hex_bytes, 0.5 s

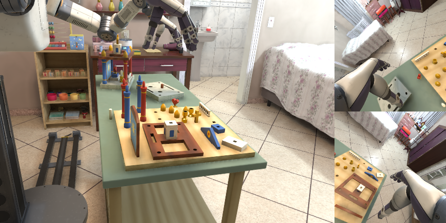R 8 99 699, 0 100 0, 97 0 26, 96, tips 15 -12 123, 21 106 124, 4 106 125, -13 107 122, -28 104 102. L 7 174 1169, 0 100 0, -97 0 -26, 96, tips 15 12 123, 21 -106 124, 4 -106 125, -13 -107 122, -28 -104 102. Base. Camera 439, 2 38 93, 100 -5 0

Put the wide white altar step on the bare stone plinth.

800800800800800800000800800800800800800800800800800800800800800800800800800800800800000800800800800800800800800800800800800800800800800060800
